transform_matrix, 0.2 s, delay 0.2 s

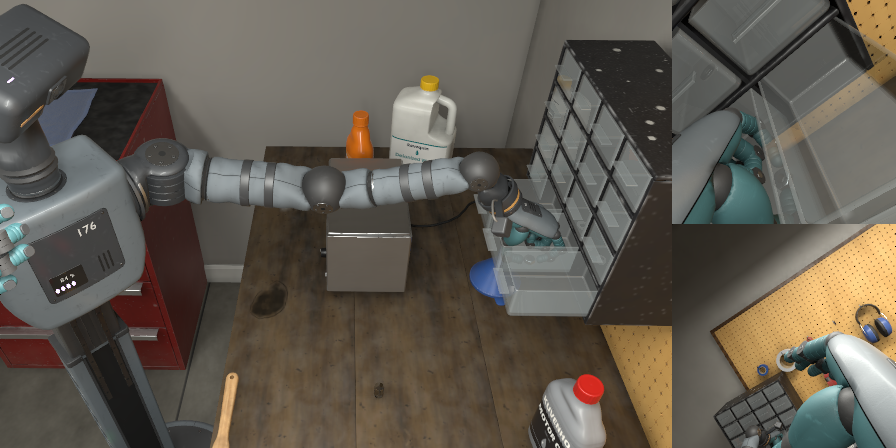R 349 -108 655, -19 98 -10, 89 21 41, 96, tips 15 -12 123, 21 106 124, 4 106 125, -13 107 122, -28 104 102. L 549 594 248, 5 5 -100, -71 -70 -7, 13, tips 18 -27 106, 18 -65 108, 6 -45 63, -10 -43 55, -22 -42 51. Camera 808 -135 968, -53 52 -67, 70 72 0
right matrix: -0.425 0.885 -0.188 0.349 0.011 0.213 0.977 -0.108 0.905 0.413 -0.101 0.655; gripper: 0.096; thumb: 0.015 -0.012 0.123; index: 0.021 0.106 0.124; middle: 0.004 0.106 0.125; ring: -0.013 0.107 0.122; little: -0.028 0.104 0.102
left matrix: 0.705 -0.708 0.046 0.549 -0.709 -0.703 0.053 0.594 -0.005 -0.069 -0.998 0.248; gripper: 0.013; thumb: 0.018 -0.027 0.106; index: 0.018 -0.065 0.108; middle: 0.006 -0.045 0.063; ring: -0.010 -0.043 0.055; little: -0.022 -0.042 0.051

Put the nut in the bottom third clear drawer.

right matrix: -0.426 0.885 -0.188 0.349 0.011 0.212 0.977 -0.108 0.905 0.414 -0.100 0.655
left matrix: 0.705 -0.707 0.050 0.548 -0.709 -0.704 0.045 0.594 0.003 -0.068 -0.998 0.271; gripper: 0.014; middle: 0.006 -0.045 0.065; ring: -0.010 -0.042 0.057; little: -0.022 -0.041 0.052
